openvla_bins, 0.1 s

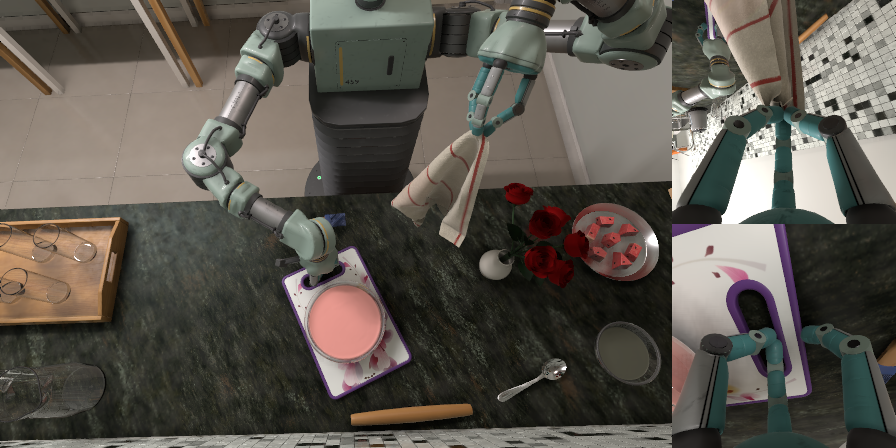R -39 115 999, 4 36 93, 30 -89 33, 21, tips 0 -18 144, 21 17 146, -6 -9 141. L 234 -157 604, -27 88 40, 95 30 -2, 0, tips 0 8 147, 8 -4 147, -7 -5 147. Base. Camera 1899, -4 -35 -93

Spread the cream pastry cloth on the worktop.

137 126 128 129 130 133 12 128 128 128 128 128 128 129 128 128 128 128 128 128 128 128 64 128 128 128 128 128 128 128 128 128 128 128 128
